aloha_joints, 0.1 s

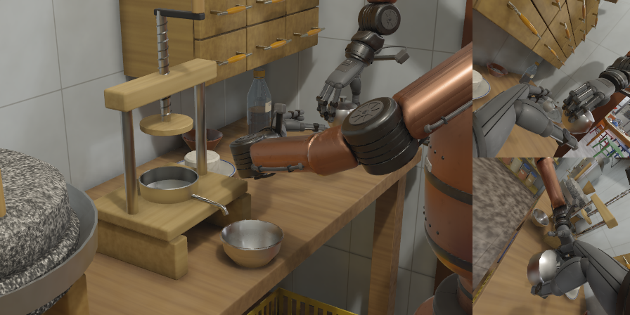R joints -5 42 -8 134 -43 -23 -13, 382 -66 196, 0 0 -100, 60 80 0, 60, tips 11 5 105, 18 78 107, 3 77 105, -11 76 102. L joints 47 108 66 67 -20 69 -20, 440 -11 190, -75 -66 -1, -66 75 0, 81, tips 13 10 103, 18 -89 104, 3 -89 105, -11 -90 102. Torso joints 212. Camera 160 1350 647, 29 -89 -36, -95 -31 -1
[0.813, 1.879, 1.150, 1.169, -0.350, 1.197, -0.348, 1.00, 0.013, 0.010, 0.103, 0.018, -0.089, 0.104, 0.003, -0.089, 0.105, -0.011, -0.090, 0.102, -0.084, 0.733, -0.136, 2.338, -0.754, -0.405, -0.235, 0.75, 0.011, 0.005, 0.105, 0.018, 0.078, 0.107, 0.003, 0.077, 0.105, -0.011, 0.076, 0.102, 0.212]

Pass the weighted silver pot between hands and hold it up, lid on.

[0.814, 1.855, 1.102, 1.231, -0.306, 1.137, -0.368, 1.00, 0.013, 0.010, 0.103, 0.018, -0.089, 0.104, 0.003, -0.089, 0.105, -0.011, -0.090, 0.102, -0.084, 0.729, -0.135, 2.339, -0.754, -0.403, -0.233, 0.56, 0.012, 0.030, 0.103, 0.017, 0.070, 0.109, 0.003, 0.062, 0.104, -0.011, 0.076, 0.102, 0.212]
